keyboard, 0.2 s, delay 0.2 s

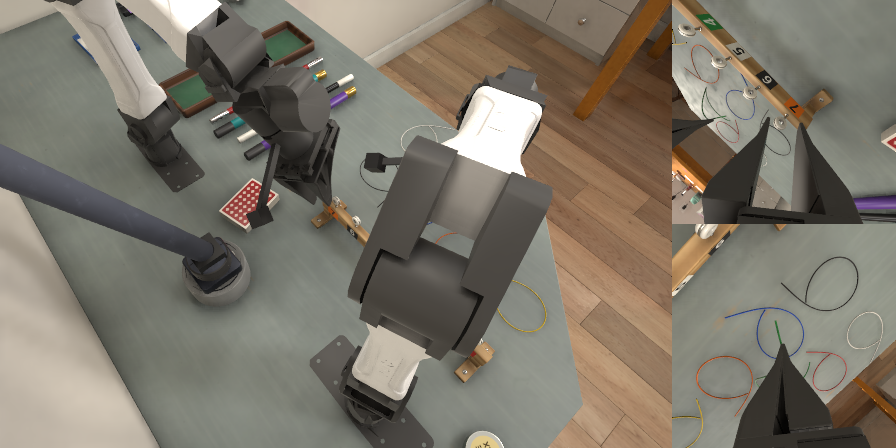R 130 557 389, -9 95 30, -17 -31 93, 0. L -27 545 365, 49 87 2, -80 45 40, 28. Camera 647, 0 86 51, 100 0 0

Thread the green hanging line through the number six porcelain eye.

R> a12 f1 s1 q8 j3 L> d6 f5 s11 i6 e3 l4
